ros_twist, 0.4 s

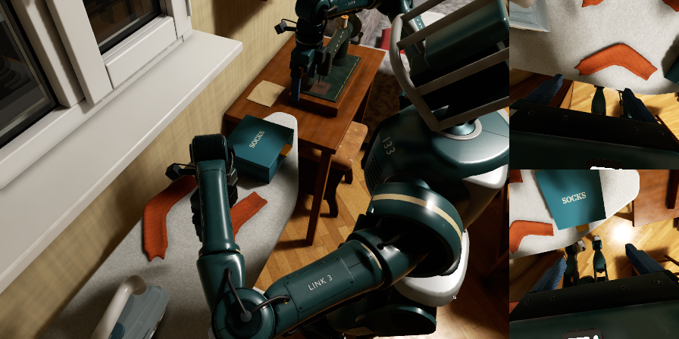R 382 -167 1170, 0 0 -100, 0 -100 0, 109. L 409 254 1072, 0 0 -100, 0 -100 0, 110. Base. Camera 117 649 1762, 30 -60 -74, -89 -45 0

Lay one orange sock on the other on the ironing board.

right_twist: {linear: {x: 0.090, y: 0.095, z: -0.087}, angular: {x: -0.02, y: -0.30, z: -0.07}}
right_gripper: {position: 0.056}
left_twist: {linear: {x: 0.062, y: 0.021, z: -0.046}, angular: {x: 0.07, y: -0.20, z: 0.26}}
left_gripper: {position: 0.059}
cmd_vel: {linear: {x: 0.000, y: 0.000}, angular: {z: 0.000}}
